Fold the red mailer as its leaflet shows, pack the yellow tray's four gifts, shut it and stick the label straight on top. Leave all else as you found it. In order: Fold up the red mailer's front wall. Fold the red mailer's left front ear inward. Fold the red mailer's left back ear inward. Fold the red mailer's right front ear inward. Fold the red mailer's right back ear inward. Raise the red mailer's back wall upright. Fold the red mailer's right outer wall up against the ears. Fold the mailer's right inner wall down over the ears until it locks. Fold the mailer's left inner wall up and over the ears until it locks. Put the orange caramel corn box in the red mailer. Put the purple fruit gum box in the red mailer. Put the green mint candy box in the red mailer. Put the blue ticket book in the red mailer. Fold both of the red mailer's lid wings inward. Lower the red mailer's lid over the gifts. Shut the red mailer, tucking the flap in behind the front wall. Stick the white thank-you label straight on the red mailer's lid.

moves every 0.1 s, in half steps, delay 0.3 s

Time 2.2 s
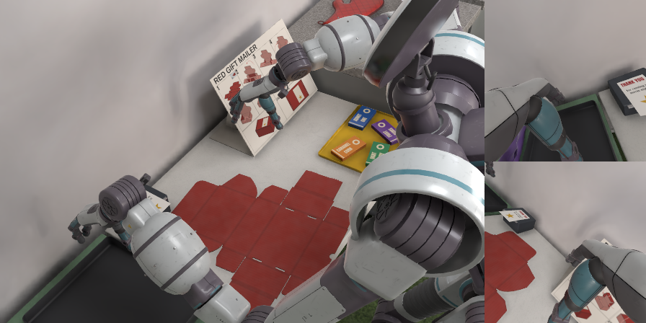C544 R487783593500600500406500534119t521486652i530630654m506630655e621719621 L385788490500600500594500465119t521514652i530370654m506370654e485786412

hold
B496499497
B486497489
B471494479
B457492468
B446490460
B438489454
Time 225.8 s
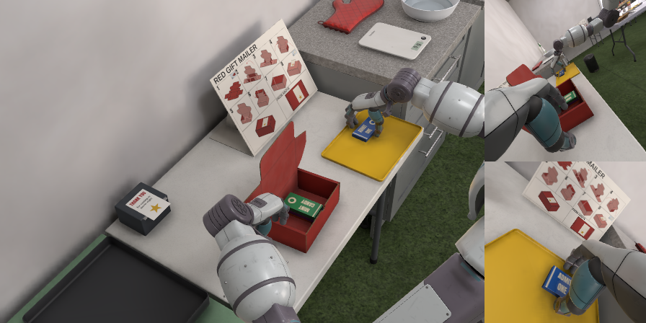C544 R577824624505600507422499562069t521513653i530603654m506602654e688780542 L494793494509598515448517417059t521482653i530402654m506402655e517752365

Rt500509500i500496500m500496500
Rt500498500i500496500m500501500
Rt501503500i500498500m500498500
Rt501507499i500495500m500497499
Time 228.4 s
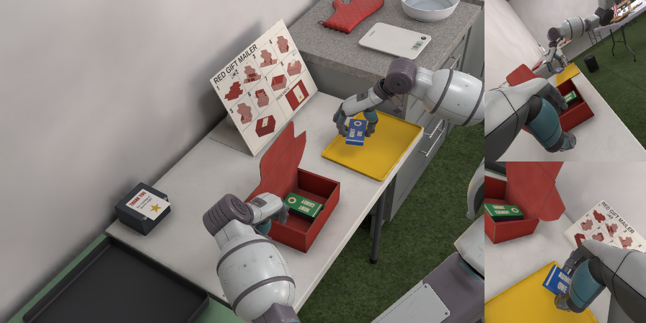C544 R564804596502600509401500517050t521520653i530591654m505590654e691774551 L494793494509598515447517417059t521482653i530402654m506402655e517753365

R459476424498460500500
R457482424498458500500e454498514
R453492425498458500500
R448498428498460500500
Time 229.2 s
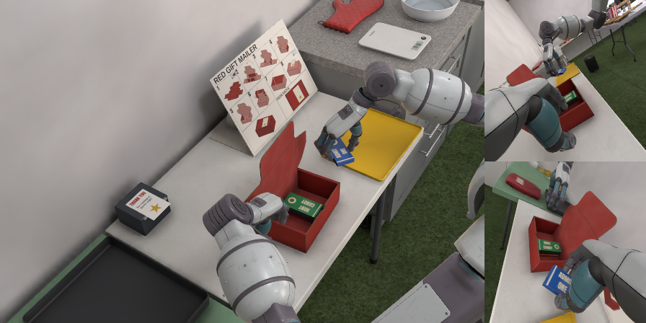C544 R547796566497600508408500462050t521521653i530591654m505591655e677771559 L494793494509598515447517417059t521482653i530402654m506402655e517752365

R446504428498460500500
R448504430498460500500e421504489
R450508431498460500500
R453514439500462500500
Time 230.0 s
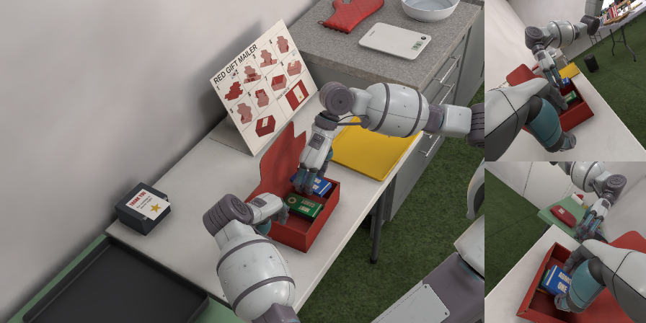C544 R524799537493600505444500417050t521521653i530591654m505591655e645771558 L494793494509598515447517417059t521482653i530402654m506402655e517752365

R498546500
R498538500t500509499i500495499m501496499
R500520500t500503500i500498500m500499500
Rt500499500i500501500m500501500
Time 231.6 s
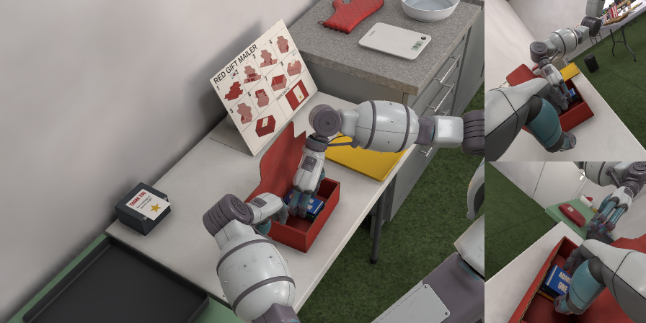C544 R521814535493600505448500415064t521516653i530599655m506600655e644774554 L494793494509598515447517417059t521482653i530402654m506402655e517752365

R529422542497482505500 L514446512508530511500
R539438563497470507500 L510442514508532511500
R546450582497464509500e522466545 L505446517508534511500
R547454588496462511500 L497446519508534511500
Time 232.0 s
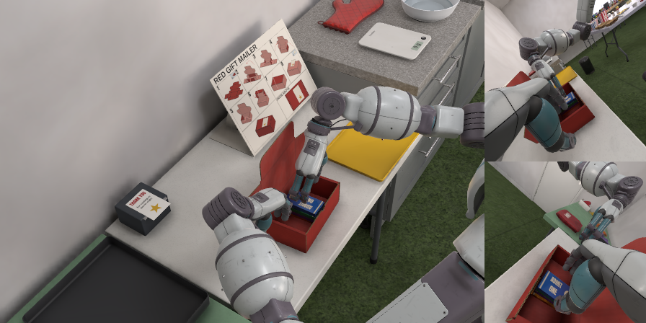C544 R524796538490599504452499412063t521516653i530599655m506600655e645769561 L496786495506598517436517425059t521482653i530402654m506402655e514751367

R545454588496462511500 L485450521508534511500
R538452583495462509500 L475454522508534511500
R519446576497462509500 L469456523508534513500
R497440567497462509500 L465458524506532511500
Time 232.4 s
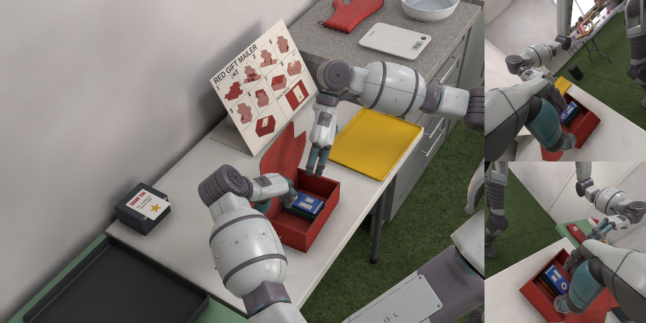C544 R532788552483599499473495404063t521516653i530599655m506600655e648764567 L496777498504598521421516441059t521482653i530402654m506402655e511748372

R475436555497464509500e449436545 L465460522506530511500
R462436543497468509500e442430544 L471468519506526509500
R463444534499474506500e448432539 L484480511503516506500
R469456521499480506500e458444529 L495492505
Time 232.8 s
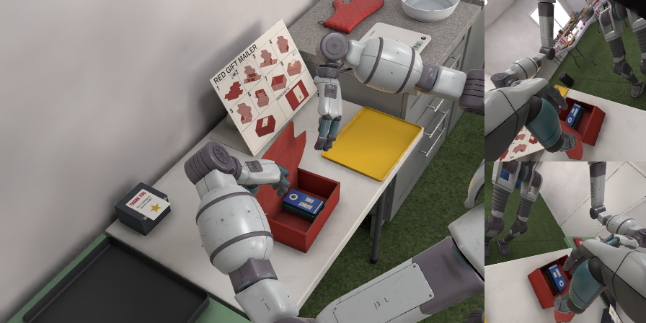C544 R534775567477597491502491400063t521516653i530599655m506600655e644752578 L489767504501596527407511464059t521482653i530402654m506402655e504743385

R484476513e479464520 L500500500
hold
R500500500500500500500
hold
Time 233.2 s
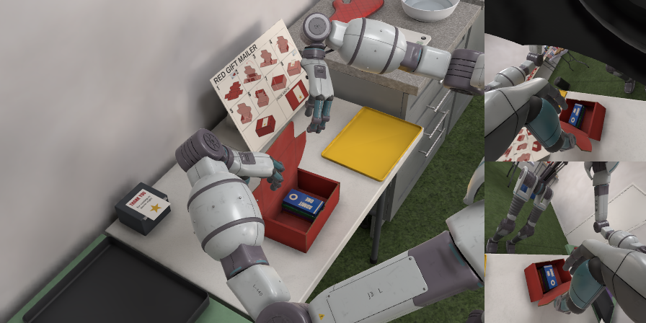C544 R528766572475596487516491402063t521516653i530599655m506600655e636742583 L487765506501596528405509471059t521482653i530402654m506402655e502741389

hold
hold
hold
hold
R500500498
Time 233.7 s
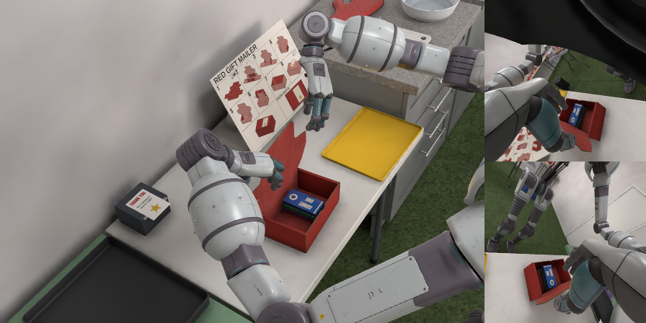C544 R527766572475596487517491402063t521516653i530599655m506600655e636741584 L487765506501596528405509471059t521482653i530402654m506402655e502741389

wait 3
R483518493502496502500t500502500i500499500m500499500 L492508513499510504500
R467538483507492503500t501506500i500496500m500497500 L484518529497520509500
R457560475506492501500t500502500i500499500m500499500 L486534549493524509500
R462566478504494499500t500499500m500499500 L495548556493524507500
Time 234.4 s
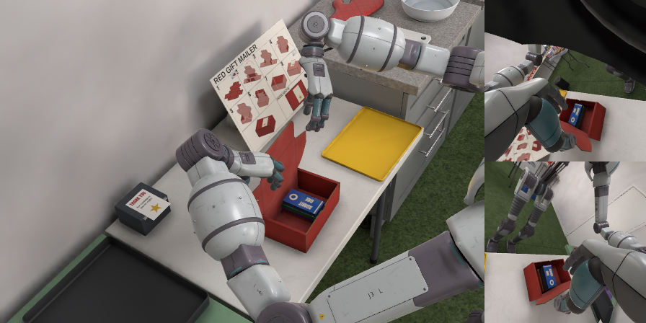C544 R527766572475596487517491402063t521516653i530599655m506600655e636741584 L487765506501596528405509470059t521482653i530402654m506402655e502741389

R476564478500498500500 L506556548495516505500
R489552484 L511556531
R498530490 L512548514
R499510496500504502500 L511538506502496500500
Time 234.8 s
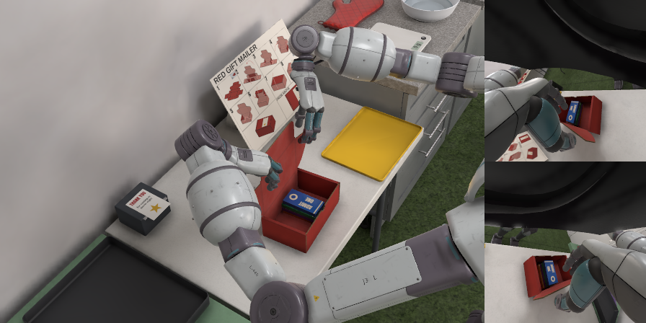C544 R520778568475596488522494403059t521519653i530598655m506598655e628744579 L485772515500597525401503487059t521482653i530402654m506402655e501740404

R500498498496514503500 L506522501506484497500e510516474
R500498498491526506500 L508510497509472494500
R501498496487534506500 L507500495511464494500
R503496495489534508500 L509494494513464494500
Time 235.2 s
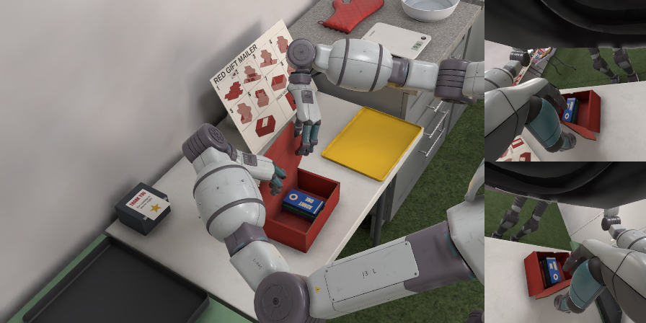C544 R519783566474596488520494402060t521518653i530598655m506598655e629747578 L487781518500597525401503486059t521482653i530402654m506402655e503744404

R503496495493522505500 L509494492513464492500
R502500500496512503500t500502500i500498500m500498500 L509498492515464491500t500497500i500502500m500502500
R504500497495516505500t500505500i500495500m500494500 L509500490515464491500t500493500i500505500m500505500
R512502496491528506500 L510500488513464494500m500505500
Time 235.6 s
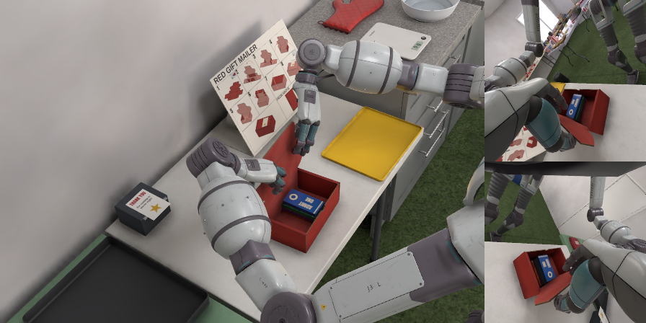C544 R518782565468594488501487401060t521518653i530598655m506598655e636751577 L488781518497595530406508466059t521482653i530402654m506402655e506748396

R519500495487536508500t500505500i500495500m500494499 L514498488513464494500i500505500m500499500
R519496495487536508500t501499500i500495500m500494499e571526488 L516496489513462494500t501496500i500504500
R515498493487536508500i500495500m500494499e571526486 L515498491515462491500t501502500i500504500
R511498490487536508500i500495500 L513498494513464492500i500504500
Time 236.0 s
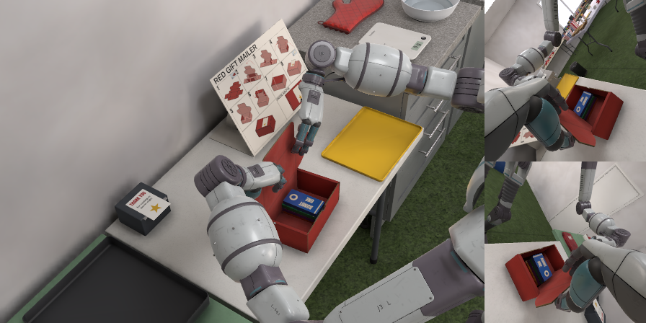C544 R519782565464593489488483402053t520521653i530594655m506595655e643754576 L489781516494593537418517445051t520477653i530406654m506405655e511753384

R512502486488530504500i500495500m500495500 L517502495509472492500i500504500
R511498482492520499500i500495500m500495500 L522498498503482493500i500504500
R507500481494510489500i500495500m499495500 L523500502492490489500i500504500
R502502477492506477500i500495500m499494500 L520502509483494483500i500504500
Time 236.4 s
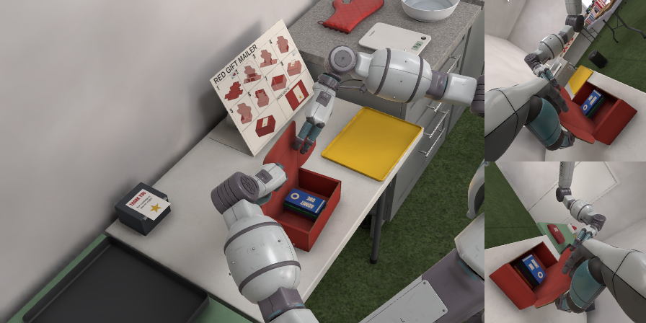C544 R522782563457590491466474410050t519519653i530588655m506590654e656760573 L492780515489590543436526428050t519478653i530411654m506402655e519758373

R496502476491504471500i500495500m500495500 L516502514478496479500i500504500
R492504475493502469500i500495500m500495500 L517504517476498478500t502498500i500504500
R490502475493500469500i500495500m500495500 L518502521476500478500i500504500
R488500476493500471500i500495500m500495500 L516502522476500480500t502498500i500504500
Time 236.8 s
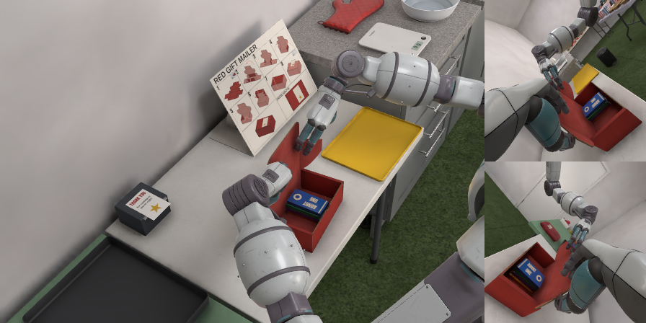C544 R524782559465593490454473415045t520517653i530581655m506583655e657760573 L497780515493593537445527421050t520481653i530417654m506403655e519758374

R491502485495500481500i500495500m500495500 L509502517484500488500i500504500
Ri500495500m500495500 L506502509493500495500i500504500
Ri500495500m500495500 L502502502i500504500
R502500498i500494500m500495500 L502502498t500497500i500504500
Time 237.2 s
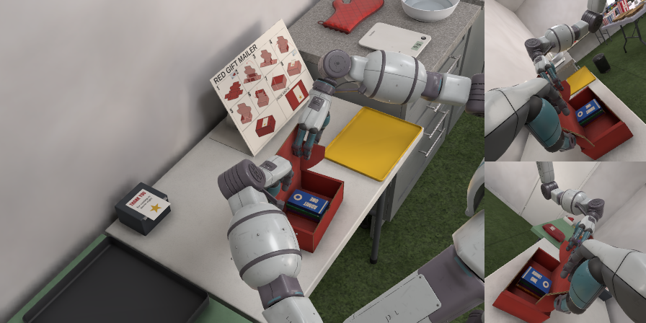C544 R523782555482597486449479417040t521516653i530575655m506577655e650757574 L500781517505597523449522417050t521483653i530421654m506403655e515757381

R500502500i500494500m500495500 L500502498i500504500
R500502502i500495500m500495500 L498502498i500504500
R501502504t501507500i500498500m500498500 L498504498i500504500
R503502504t501520498i500492497m500497498 L497504496i500505500
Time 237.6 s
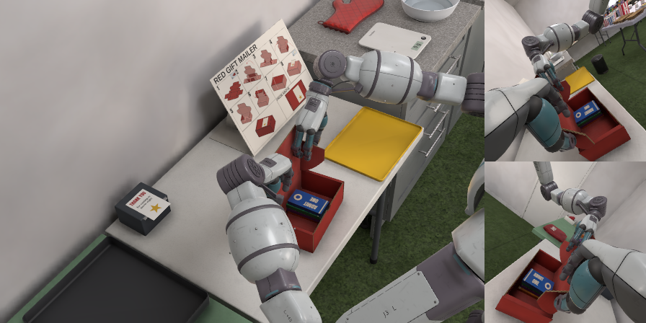C544 R523782554486598485448480417033t521517653i530569655m506571655e648757575 L501781518507598520449521416047t521483653i530426654m506403655e515757383

Rt503533493i499484492m501493495 Lt501498500i500505500
Rt504540489i499479489m501490494 L499502496t501497500i500503500
R500498500t503530490i500486492 Lt502483498i500507497m500505499
Rt503528490i500483492m500492498 Lt503469494i499514493m500510498
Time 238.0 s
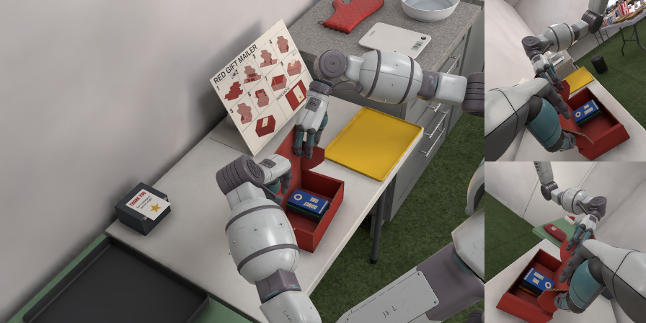C544 R524783555486598485449480417016t521526653i529560653m506566653e648757575 L500781517506598520449521416044t520482653i530432655m506403655e515757383

Rt503528490i499481491m500494499 Lt504460490i499519490m500512497
Rt503529490i499480491m500493499 L501498504t503470491
Rt503532489m501493498 Lt503474491i499516494m500510498
Rt503533488 Li498517494
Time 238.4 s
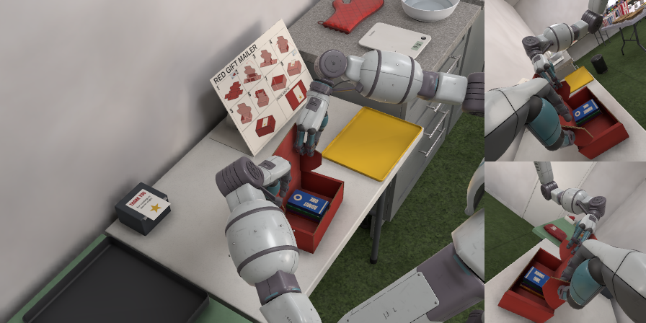C544 R524783555486598485448480417000t522538651i529556651m507558649e649757575 L500782516507598520449521416025t522470652i529441651m506408654e515757382

Lt503473490i498519492m500507499
Lt504469489m500506500
Lt504467488m500506499
Lt504466488m500505500
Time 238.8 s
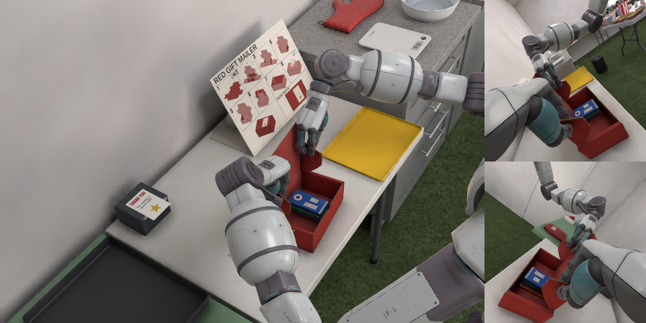C544 R524783555486598485448480417000t522536652i530554652m508555651e649757575 L500782517507598520450520416008t522462651i530445651m506420651e515757382

Lt504466488i499519490m500504500
hold
hold
hold
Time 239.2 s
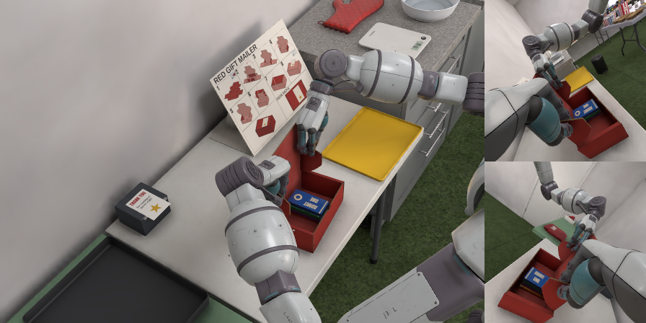C544 R524783555486598485448480417000t522536652i530554652m509554651e649757575 L500782516507598520450520416004t521461652i529445652m506427650e515756382

Rt504534488i498482490m498494497
Lt505467487i499521489
hold
hold
hold
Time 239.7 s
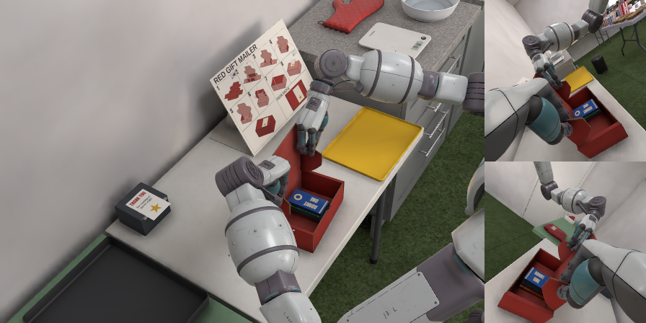C544 R524783555486598485448480417000t522536652i530554652m508554651e649757575 L500782516507598520450520416003t521461652i529445652m506430650e515756382

R499502494497510509500 L510500509499486506500
R500506490495522517500 L517502515494474515500
R508508489494526525500 L525504516493470521500
R512512488495520529500 L527506516496472525500
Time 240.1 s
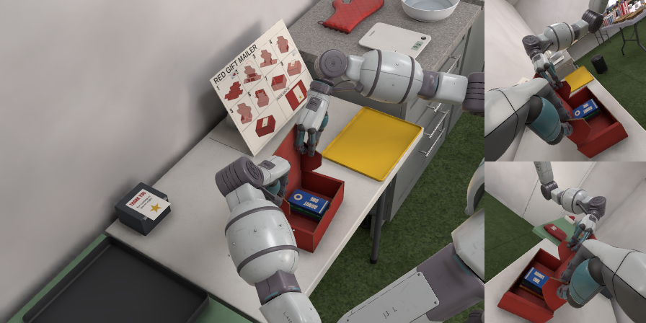C544 R524783555486598485448480417000t522536652i530554652m506554651e649757575 L500782516507598520450520416003t521461652i529445652m506430650e515756382

R518518487500512535500 L528512508499480529500t506466486m500496501
R524526484504502538500 L530518499501488532500
R527532481507498541500 L532522495502494534500
R526536484507496543500 L532524497502494536500t508466486i499521488m499493503
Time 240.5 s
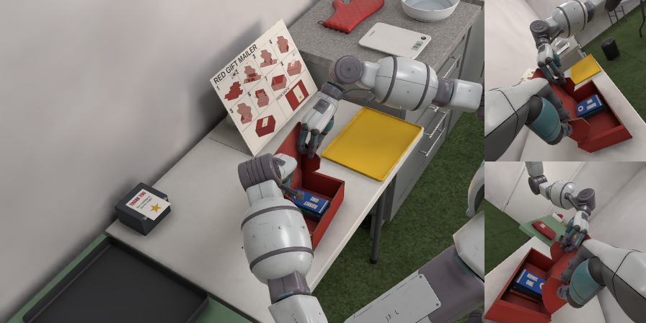C544 R524783554470594486440470426000t522536652i530555652m506554651e660762571 L502782518491598517464512408001t520461652i529445652m507433649e517758380

R524540486509496543500 L530526499500492536500
R520544489509494541500 L526526500502490534500
R518546487509492541500 L524530500502488534500
R516548485509490541500 L520532501502488534500
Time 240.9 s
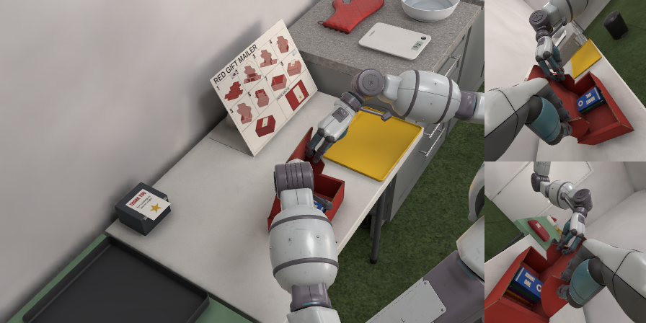C544 R529785551446584491449459424000t523537652i530556653m506554651e675769562 L507785516467592519466507406001t520461652i529446652m507433649e521761373

R516550485509490541500 L520532501502486534500
R514550486511488541500 L518532501500486535500
R514552486512486538500 L516534501500486535500
R510548486512484537500 L512530502499486533500t509466486m499496501
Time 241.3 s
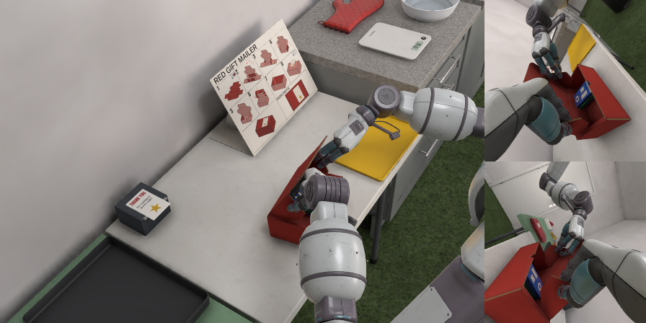C544 R533791550424565495466454418000t522537652i530556653m506555652e687778547 L512791514441578521469502405002t520461652i529445652m507432650e533769368

R504536487508488523500 L507518503499488518500
L501506504499490506500
hold
hold
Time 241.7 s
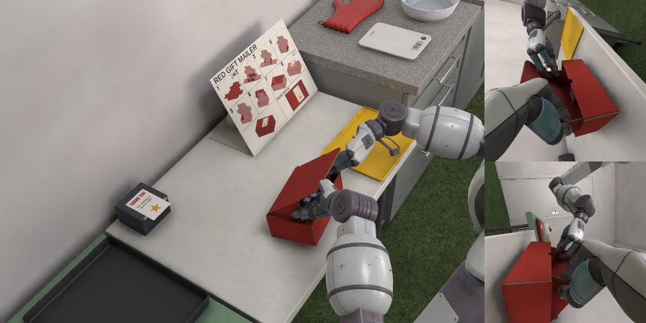C544 R535798549411545494484456412000t522537652i530557653m506555652e687784536 L514796513423561520474498404002t520461652i529445652m507431650e544776366

Lt510466486i499522487
R500510488 L501498506
R506510485 L507498503
R512508484 L511498502
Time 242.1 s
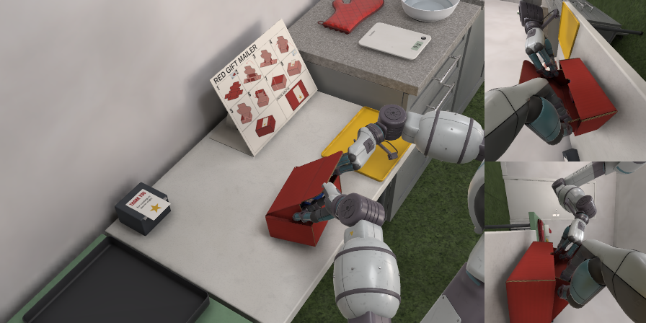C544 R535798549410544494485457411000t522537652i530557653m506555652e687784536 L514797513421559519475497403002t520461652i529445652m507431650e545776366

R514508484498494502500 L512498500
R510508484 L511498502
hold
R498508490 L499498508
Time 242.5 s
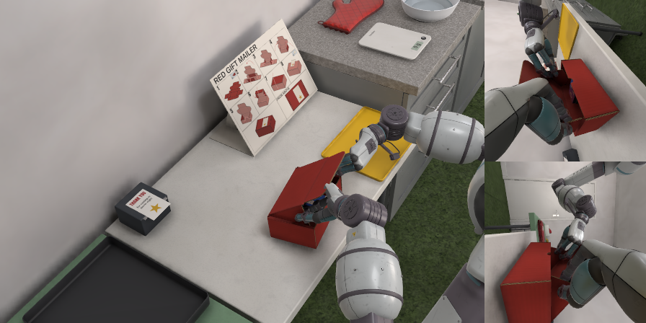C544 R537798548410544494484457411000t522537652i530557653m506555652e689783535 L516797512421559519475497403002t521461653i529445652m507431650e546776365

Lt510465486i499523487m499496502
hold
Rt502525493i499484493m501495497
R501510494t501509498i499494498m500498499
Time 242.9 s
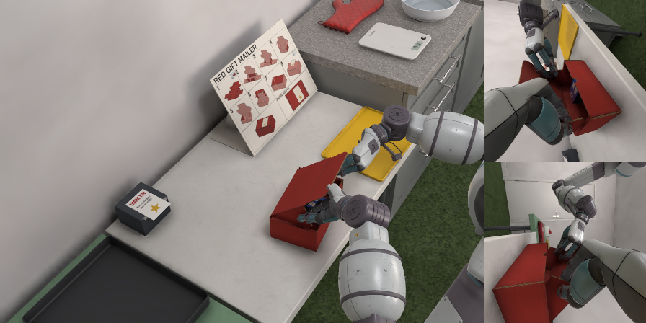C544 R538798548410543494485457411000t522537652i530557653m506555652e690783535 L517797511421559519475497403002t521461653i529445652m507431650e547776365

R502510500t501500500i501500500m500501500
R503508504t501500500i501500500
R503506506i501501500m500501500
R504504510t502501500i500503501m500501500
R505502507t503500499i500506501m500503500
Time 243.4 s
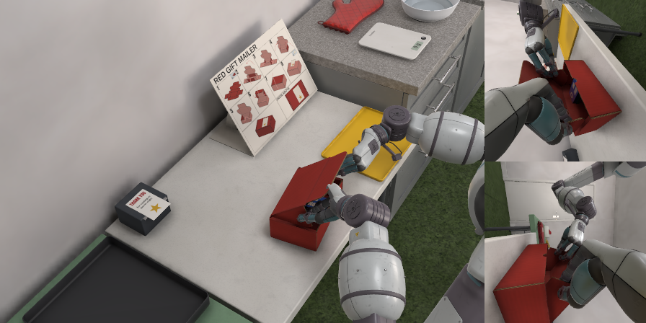C544 R538798548410543493486456411002t519534653i529558653m506556652e690783535 L517797511421559518475497403003t521461653i529445652m507430651e547777365

R514492500t503497499i500514500m499512501 Lt511466486
R525480492t503496500i500514500m499519501
R532474487i500517500m500517501e539488502
R535474490t501502501i500510501m501508501
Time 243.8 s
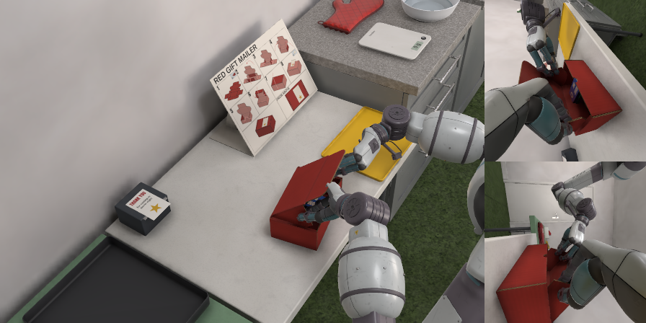C544 R539798549410543492487456411006t520532653i530557653m506558653e690783535 L517797512422560517476497403003t521461653i529445652m507429652e547777366

R533478519497494496500t500500501i500508501m501505501
R533484555494488491500t500496500i500508501m500507501
R531484588492484487500t499492500i500510500m500510500 Li499525486
R526484599491480483500t499490500i500511500m500511500
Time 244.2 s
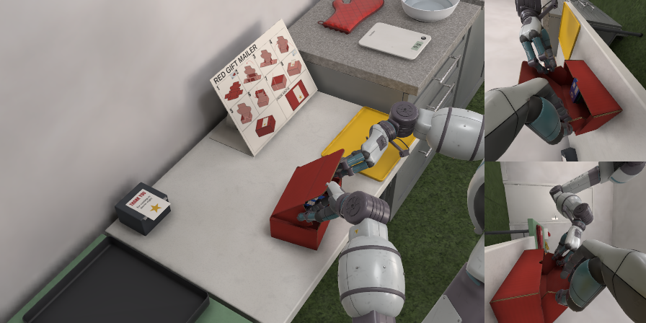C544 R544794547410543492487456411028t523528653i530576654m506577654e696781535 L517796512422560517477497403003t521461653i529445652m507429652e547777367

R497482592489476482500t499489500i500511500m500511500e437454599
R465482581488472478500t500489500i500511500m500511500e398458596
R439482571488472478500t500489500i500511500m500510500e367468579
R427486563490472477500t500489500i500511500m500510500e353468565
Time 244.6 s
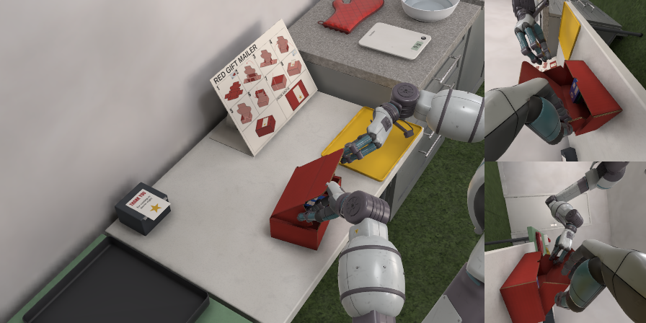C544 R551791561415549481492453412045t522521653i530587654m506587654e695775547 L517796512422560517477497403003t521461653i529445652m507429652e547777367

R423490551490474475500t500489500i500511500m500511500
R420488544490472475500t500489500i500511500m500511500
R418494509490474477500t500489500i500510500m500511500
R418504467492476479500t500491500i500509500m500509500
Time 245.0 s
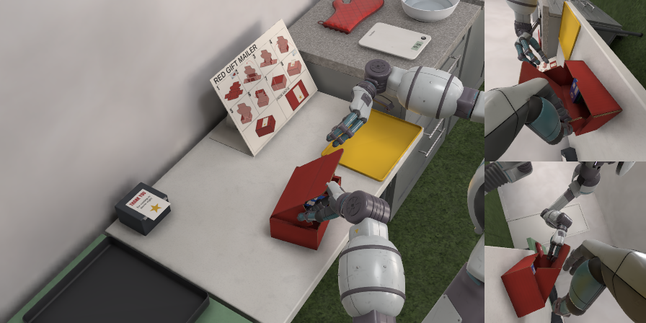C544 R541788576430559459503445417076t521506653i530603655m506602654e664766567 L517796512422560516477497403003t521461653i529445652m506429652e547777367

R422516432495480481500t500496500m500506500
R426514421495482483500
R430516418493482485500t500502500e411488476
R432516418493482485500t500502500
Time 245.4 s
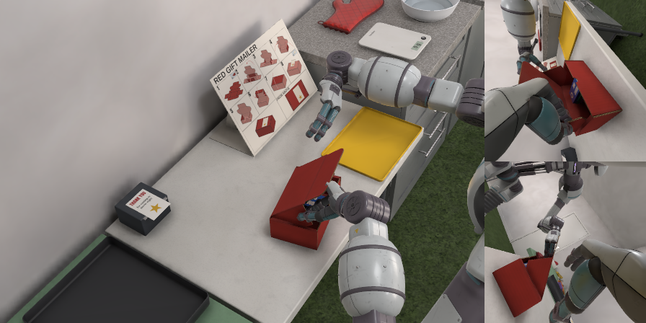C544 R526788575448564443508438422103t521492653i530616655m506615655e637760569 L517796512422560516477497403003t521461653i529445652m506429652e547777367

R443524422494486487500t500503500 Lt512466485m499497501
R457530426496490490500
R479540436499494494500t500503500
R496540450
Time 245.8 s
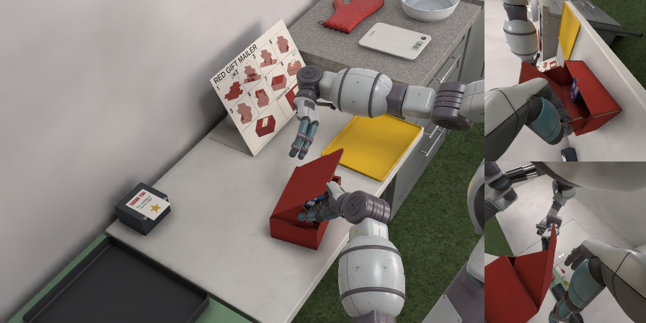C544 R512791559463566435511433427102t521494654i530617655m506617655e619757564 L517796512422560516477497403003t521461653i529445652m506429652e547777367

R507540466t500502500
R511536478
R506522489 Le477486498
Rt502501500 Le455472497
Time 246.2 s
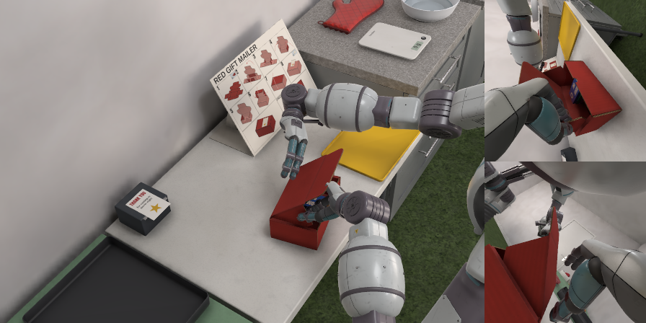C544 R509798547468566432511432428099t521497654i530617655m506617655e615760559 L517796512422560516477497403003t522461652i529445652m506429652e547777367

Le443464497
Rt505501500 Le443462501
R502504500 Le443462501
Rt506500500 Lt512466486i498525485m499497501e444460505
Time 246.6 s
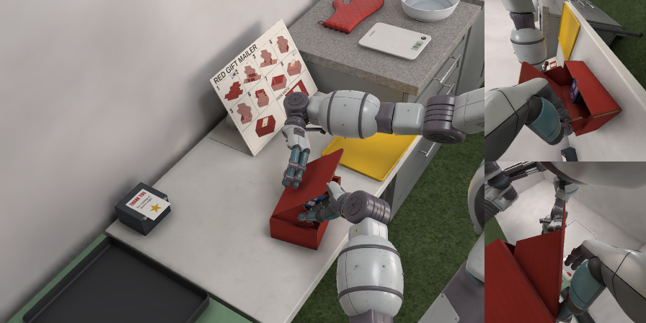C544 R510802545467567433512433427098t518498653i530617655m506617655e617762557 L517796512422560516477497403003t522461652i529445652m506429652e543775367

Le446460507
Rt506499500 Le447460509
Rt506499500 Le449460508
Le451460510
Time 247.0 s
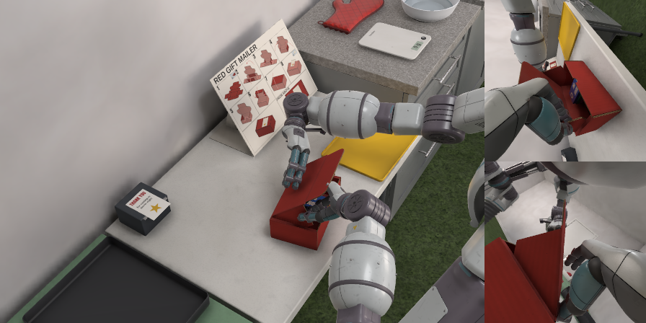C544 R510802544468567433512433427097t519500653i530617655m506617655e617762557 L517796512422560517477497403003t522461652i529445652m506429652e532767367

Rt506499500 Le453458512
L496500499t507481495i499515493m500498501e461464510
L493500497t501498499i500501499m500499500
L493500493t500501500i501500500
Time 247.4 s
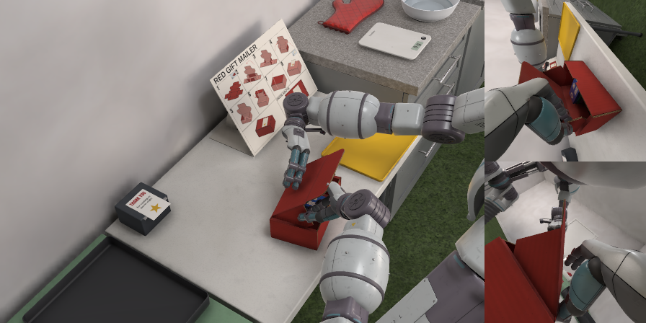C544 R510802544468567433512433427097t521499653i530617655m506617655e617762557 L517796512422560517477497403003t522461652i530445652m506429652e522759369

Rt504499501 L492502491i501499500
Rt503499501 L492502489t501500500m500498500
Rt501500501 L494502489t501501500i499500500m500498500
Rt499500500 L500496488t501504500i500496500m500494501
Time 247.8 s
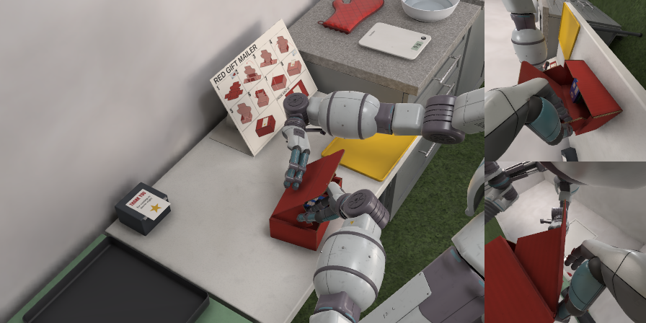C544 R510803544468567433512432427098t524499653i530617655m506617655e617762557 L517796511422560517477497403006t521463653i530443653m506428652e517754369

Rt497501500 L512484488i500488500m499490502
Rt496501499 L524474486t500501500i500481501m499490502
L532468487t500498500i500482500m500496501
L533472480506496499500t500496501i500491501m500500501
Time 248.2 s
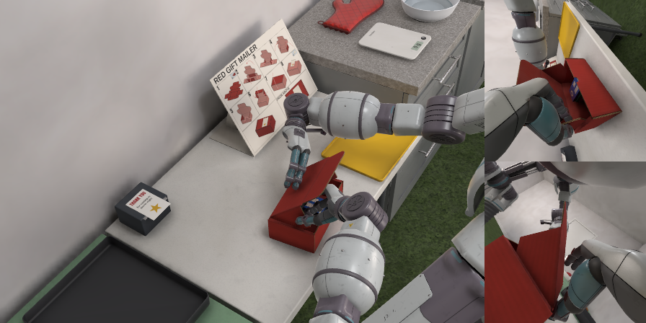C544 R510803545467566433511432428099t525498654i530617655m506617655e617762557 L516796509422560517477497403010t522464653i530441653m506425652e517754367

L536476470517490495500m500502501
L538484459529484491500m500503500e544516446
L539484455533482493500m500503500
L538482459535482492500m500503500
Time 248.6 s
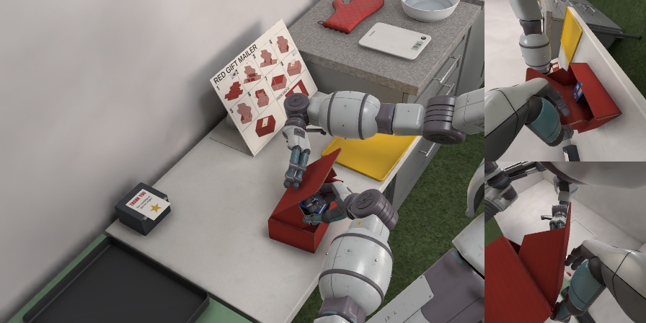C544 R510803545467566433511432428097t522499653i530617655m506617655e617762557 L521790506422561517478499402024t522464653i530422654m506417654e518754365

L539480467535482492500
L539478477535480492500
L535476490535480492500
L533476503535480492500e557542499
